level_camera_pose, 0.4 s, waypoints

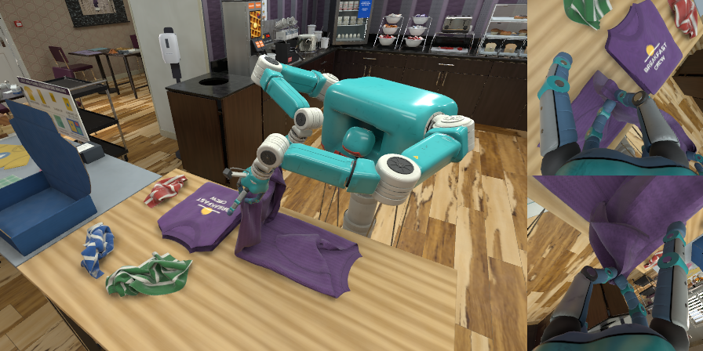R 45 519 863, -41 89 23, -77 -46 44, 0, tips 0 -5 121, 85 0 118, 0 8 120, -76 0 121. L -69 521 669, -40 88 24, -76 -47 44, 2, tips 0 8 123, 76 0 122, 0 -8 122, -85 0 117. Base. Camera 1590, -1 55 84, 100 2 0
R511630466459589523423454544000t500500500i500500500m500500500r500500500 L483630417460588524424453544002t500500500i500500500m500500500r500500500 B500500500

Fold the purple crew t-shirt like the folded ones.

R513630465459589522423453544000t500519485i501500500m500473478 L485631416460588524424453544000t500475482m500531474r499500500
